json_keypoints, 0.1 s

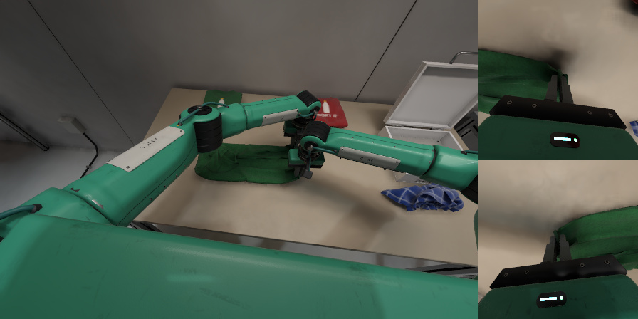R 522 -166 856, 1 -3 -100, -6 100 -3, 7. L 661 -152 856, -1 -4 -100, 7 -100 4, 6. Base. Head 8 55. Camera 128 7 1474, 56 8 -82, 14 -99 0
{"right": {"points": [520.6, -162.8, 976.0, 523.1, -179.6, 856.5, 521.4, -152.4, 855.7]}, "left": {"points": [661.6, -147.6, 975.6, 661.6, -165.1, 856.1, 659.9, -139.0, 855.2]}, "base": [0.0, 0.0, 0.000], "head": [0.139, 0.960]}

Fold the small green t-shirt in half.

{"right": {"points": [518.4, -146.4, 1006.9, 521.0, -166.6, 887.8, 519.5, -138.7, 886.4]}, "left": {"points": [662.9, -131.0, 1006.2, 661.2, -152.4, 887.3, 659.4, -125.1, 885.6]}, "base": [-0.1, -0.1, 0.000]}
